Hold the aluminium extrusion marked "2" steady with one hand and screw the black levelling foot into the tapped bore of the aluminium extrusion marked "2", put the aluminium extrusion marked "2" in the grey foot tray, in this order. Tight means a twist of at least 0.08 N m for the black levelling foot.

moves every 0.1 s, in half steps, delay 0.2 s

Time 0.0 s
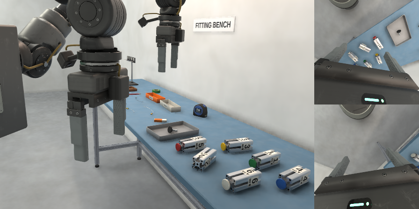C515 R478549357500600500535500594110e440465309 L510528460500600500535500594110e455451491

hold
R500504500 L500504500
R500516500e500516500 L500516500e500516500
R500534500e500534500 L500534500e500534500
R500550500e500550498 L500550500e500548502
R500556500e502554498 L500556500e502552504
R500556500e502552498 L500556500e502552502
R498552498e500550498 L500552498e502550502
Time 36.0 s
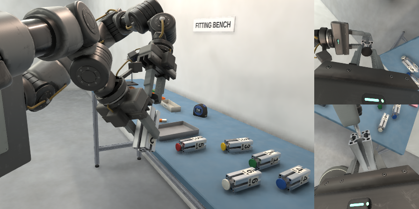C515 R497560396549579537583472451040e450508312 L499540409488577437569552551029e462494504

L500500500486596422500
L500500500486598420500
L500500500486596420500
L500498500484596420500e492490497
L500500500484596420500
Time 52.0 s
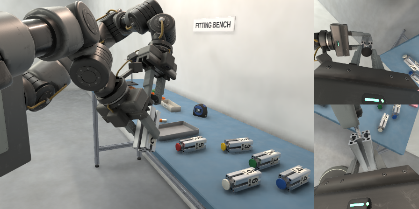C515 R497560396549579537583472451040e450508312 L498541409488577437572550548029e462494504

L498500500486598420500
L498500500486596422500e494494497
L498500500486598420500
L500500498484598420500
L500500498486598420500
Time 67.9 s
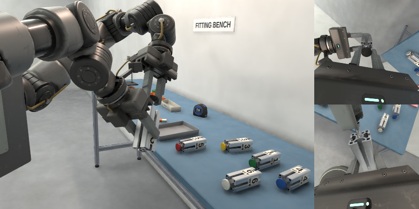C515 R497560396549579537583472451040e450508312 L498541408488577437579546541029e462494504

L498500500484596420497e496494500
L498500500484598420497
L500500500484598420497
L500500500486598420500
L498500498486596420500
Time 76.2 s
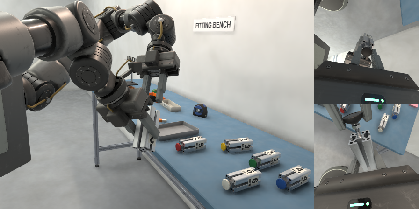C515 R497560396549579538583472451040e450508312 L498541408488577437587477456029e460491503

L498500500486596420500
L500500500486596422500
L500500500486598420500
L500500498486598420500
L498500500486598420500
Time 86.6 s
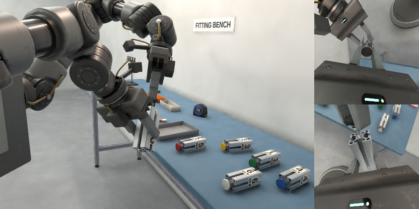C515 R497560396549579537583472451040e450508312 L498542408488577437492562578029e452477494

hold
L500498498502494504500
L500498498505464529500
L500500500510430557500
L500500500512410574500
L500500500514404580500
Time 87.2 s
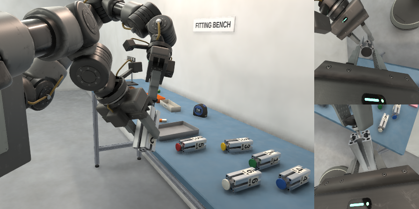C515 R497560396549579538583472451040e450508311 L498542408489577437482560578038e452477495

L498498500516402580500
L498500500516402580500
L498500500516402580500
L500500498514402580500e513524513
L500500500514404578500
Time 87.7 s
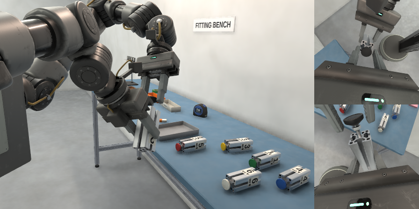C515 R497560396549579538583472451040e450508311 L498542408488577438408515536038e454480497

L500500500514402578500
L500498500516402580500
L498498500516404580500
L498498500514404578500
L500500500514402578500
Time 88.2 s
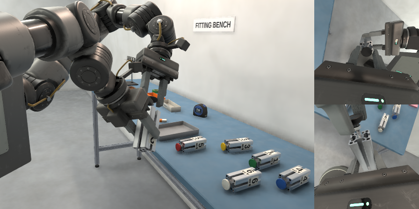C515 R497560396549579538583472451040e450508312 L498542408488577437422454457038e456485500

L500500500514402580500
L500500500516402580500
L498500498516402580500
L498498498516404578500
L498500500514404580500
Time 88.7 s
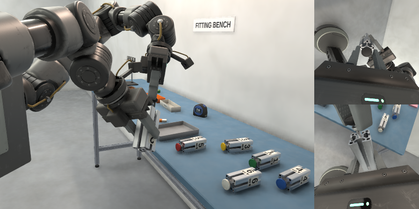C515 R497560397549579538583472451040e450508312 L498542408488577437515439422038e459488501

L500500500514402580500
L500500500514402580500e513520507
L500498500516402580500
L500500500516402580500
L500500498516404580500
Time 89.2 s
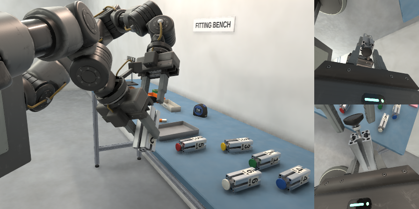C515 R497560396549579538583472451040e450508312 L498542408488577437592485465038e461491503

L498500498514404578500
L498500500514402578500
L498500500514402578500
L498500500514408576500
L500498500509438551500
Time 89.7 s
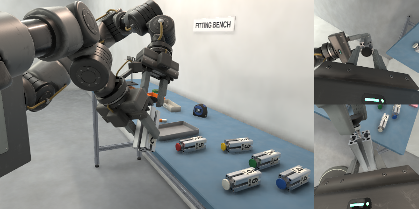C515 R497560396549579538583472451040e450508312 L498542408489577437578546542038e463494503

hold
hold
L498500500500500500500
hold
L498500498
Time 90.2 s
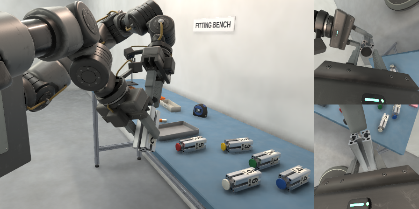C515 R497560396549579538583472451040e450508312 L498542408489577437533563571038e463495504

hold
L500498500500500500488
hold
hold
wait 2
L498500498
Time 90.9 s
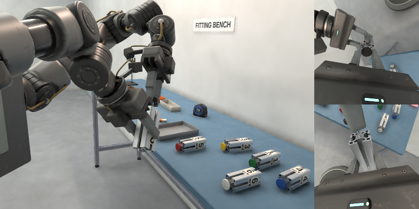C515 R497560396549579538583472451040e450508312 L498542408489577437532563571029e463495504

L498500498498520484497
L498500500493554457497e500500500
L498500500487584432497
L498500500486596422497
L498500500486598420500
L498500498486598420497
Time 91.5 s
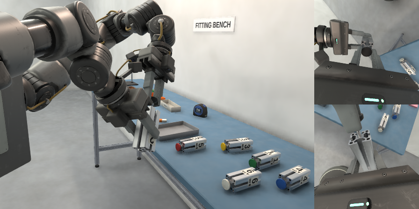C515 R497560396549579538583472451040e450508312 L498542408488577437565554554029e463495504

L498500498486598422500
L500500500486598422500
L500500500486596422500
L498500500486596420500
L498500500486598420500e494492497
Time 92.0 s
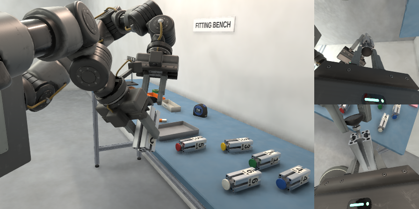C515 R497560396549579538583472451040e450508311 L498542408488577437598497478029e461492503

L498500498486598420500
L500500498486598420500
L500500500486598420500
L498500500486598420497
L498500500486596422500
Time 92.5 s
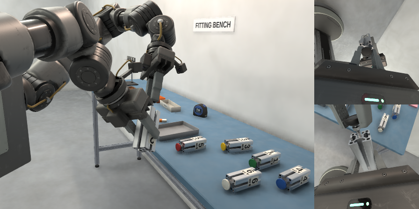C515 R497560396549579538583472451040e450508311 L498542408488577437533443424029e459489502

L498500500484598420500
L500502500484598420497
L500500500486598420497
L500500498486596420497
L498500498486598420500
